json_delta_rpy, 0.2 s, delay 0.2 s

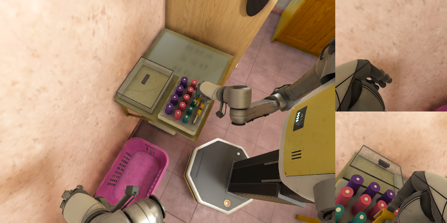R 395 -164 180, 10 -5 -99, 92 -38 11, 5, tips 16 35 134, 17 63 136, 7 49 68, -11 47 60. L 579 346 380, 0 0 -100, -100 0 0, 104, tips 9 10 133, 25 -112 135, 6 -113 135, -11 -113 131. Base. Camera 426 245 950, 10 -36 -93, -93 -35 3

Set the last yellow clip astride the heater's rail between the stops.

{"right": {"position": {"x": -4.8, "y": 14.0, "z": -17.3}, "rotation": {"roll": -0.1, "pitch": -0.4, "yaw": 5.7}, "grip": 0.00}}
